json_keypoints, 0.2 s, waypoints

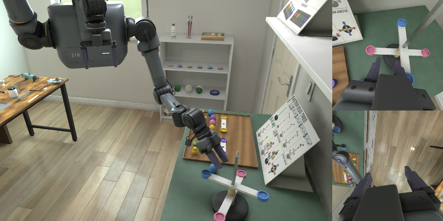R 316 55 522, 0 0 -100, 0 -100 0, 94. L 524 487 150, 52 44 -73, 65 -76 0, 41. Base. Camera 1252 145 816, -87 14 -48, 17 99 -1
{"right": {"points": [316.0, 55.4, 642.4, 315.8, 112.4, 522.4, 315.9, -1.6, 522.4]}, "left": {"points": [461.0, 434.3, 237.8, 543.1, 464.1, 150.2, 504.0, 510.3, 150.1]}, "base": [0.0, 0.0, 0.000]}

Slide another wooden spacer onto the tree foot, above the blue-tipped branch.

{"right": {"points": [315.7, 55.4, 642.3, 315.6, 112.3, 522.3, 315.7, -1.7, 522.3]}, "left": {"points": [349.2, 464.1, 224.0, 439.9, 477.5, 140.9, 411.9, 531.1, 140.9]}, "base": [0.3, -0.2, 0.000]}
